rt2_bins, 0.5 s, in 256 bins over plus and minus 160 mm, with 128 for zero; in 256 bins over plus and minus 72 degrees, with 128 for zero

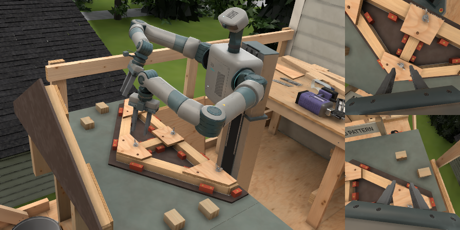R 578 -184 161, 42 5 -91, -11 -99 -10, 48. L 608 156 133, 9 -2 -100, -72 69 -8, 48. Base. Camera 1085 1395 977, -40 -77 -49, -91 41 9

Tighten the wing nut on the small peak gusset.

0 128 128 128 128 128 128 159 87 135 160 121 101 137 158 128 128 128
